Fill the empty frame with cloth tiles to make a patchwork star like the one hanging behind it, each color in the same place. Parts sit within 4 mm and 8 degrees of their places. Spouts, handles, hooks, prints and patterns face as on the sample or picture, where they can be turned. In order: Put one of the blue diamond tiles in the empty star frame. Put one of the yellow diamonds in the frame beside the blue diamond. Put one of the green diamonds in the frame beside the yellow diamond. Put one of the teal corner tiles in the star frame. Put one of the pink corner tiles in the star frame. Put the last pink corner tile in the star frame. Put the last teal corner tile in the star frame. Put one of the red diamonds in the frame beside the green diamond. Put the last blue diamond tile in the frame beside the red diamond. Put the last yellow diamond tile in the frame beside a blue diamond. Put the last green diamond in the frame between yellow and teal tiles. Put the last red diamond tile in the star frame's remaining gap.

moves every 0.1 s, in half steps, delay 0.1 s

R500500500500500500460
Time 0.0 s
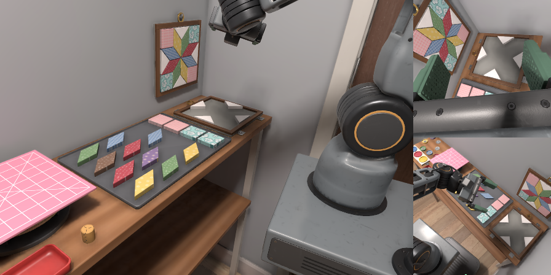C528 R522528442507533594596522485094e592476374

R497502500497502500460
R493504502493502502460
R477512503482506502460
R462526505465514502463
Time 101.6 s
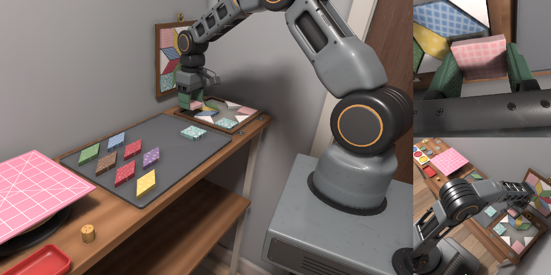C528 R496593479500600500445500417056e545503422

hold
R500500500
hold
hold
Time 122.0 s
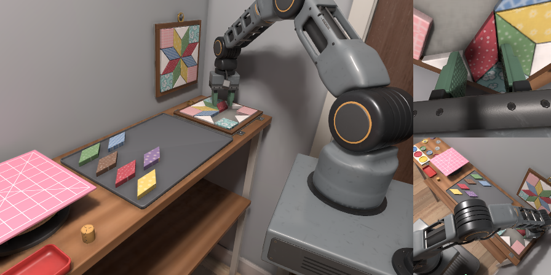C528 R523599499500600500402500481045e556507433

R487482488
R471480472
R454478453
R435480435
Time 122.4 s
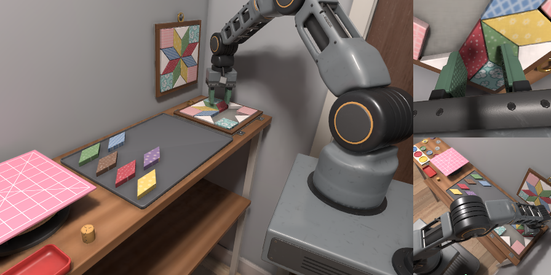C528 R519595495500600500402500481045e555505431

R419484420
R409490410
R405494403500498500500
R405498403
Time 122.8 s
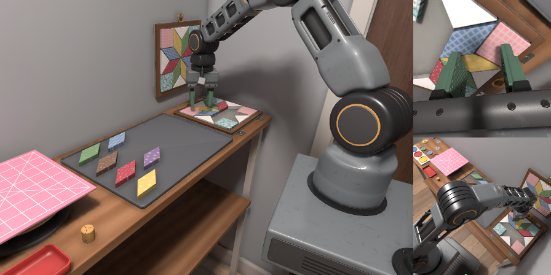C528 R501592477500600500402500481045e548500422

R403500404
R403500404
R405500403
R403502404
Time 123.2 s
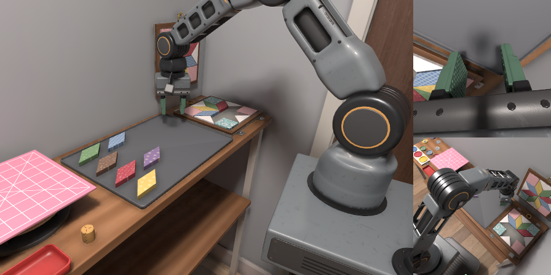C528 R480592456500600500402500480045e539500413

R403506404500500500500
R408510409
R413510414
R426510429
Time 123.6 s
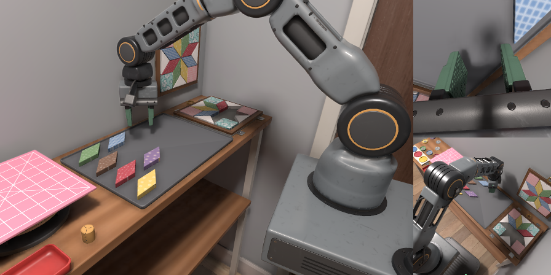C528 R460593436500600500402500480045e529504404

R444512446
R464510465
R481506482
R493504493
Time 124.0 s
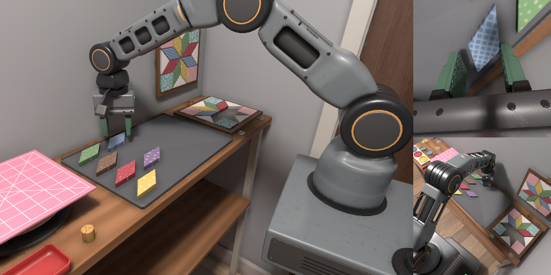C528 R449596425500600500402500480045e522511399

hold
R500500500
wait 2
R501508501
R501516501500498500500
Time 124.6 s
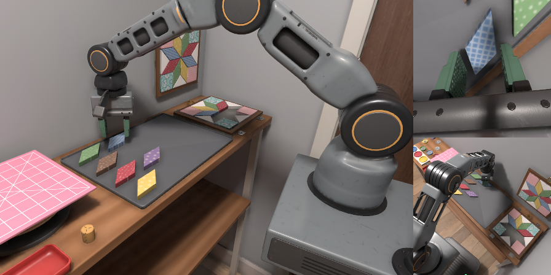C528 R449596425500600500402500480045e521511399

R501526501
R501528501
R503524500
R500516500
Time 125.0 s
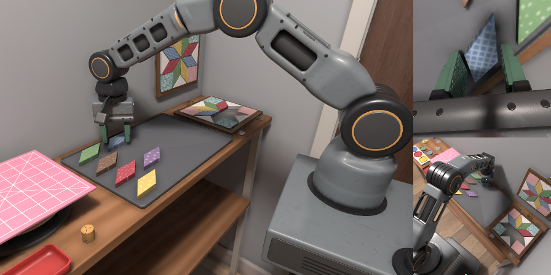C528 R449601425500600500402500479045e520513400

R500512500
hold
hold
R500504500
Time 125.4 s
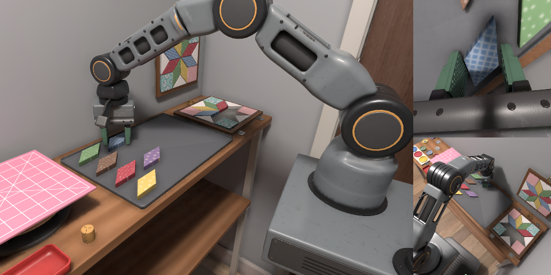C528 R449602425499600500402499479045e520513400

R501496499
R504496501
R507498501
R509498503
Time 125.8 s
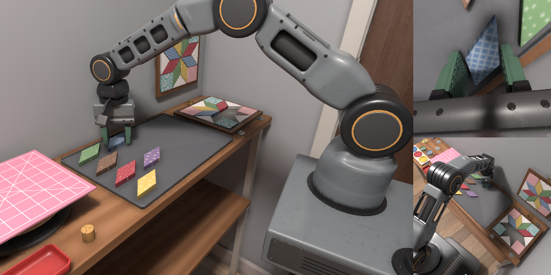C528 R449601425500600500402500479045e520513400

R507498501
R503500500
R497502500
R496508499
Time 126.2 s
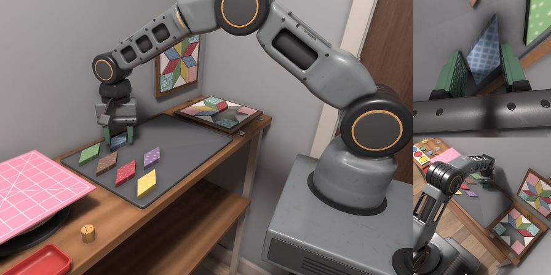C528 R450601425500600500402500479045e521512400

R499512499
R499510499
hold
hold
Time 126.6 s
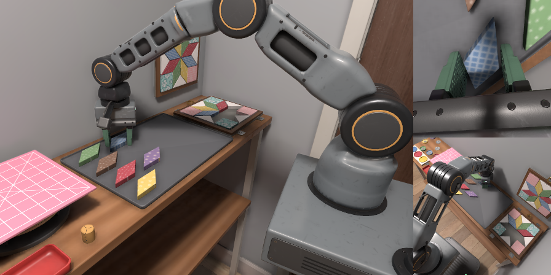C528 R450603425500600500402500479045e520513400

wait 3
R500502500500498500500
hold
hold
R500502500500498500492
hold
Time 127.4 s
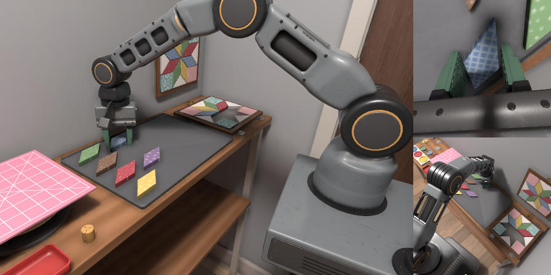C528 R450603425500600500402500478045e520513400

hold
hold
hold
hold
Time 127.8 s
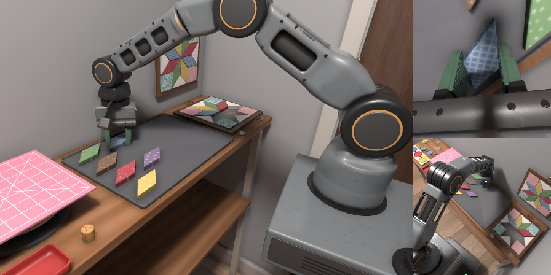C528 R450603425499600500403499478039e520513400

R500496500499500499497
R500488500
R500478500
R500470500
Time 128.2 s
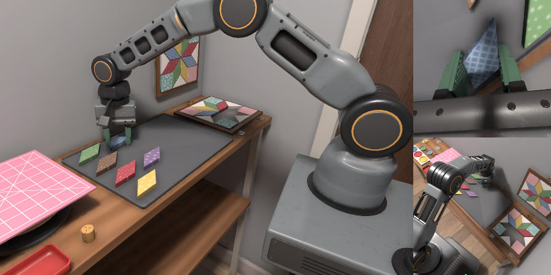C528 R450601425500600500403500478039e521513400

R501466501
R506466506500502500500
R513472512500504500500
R523480519500508500500
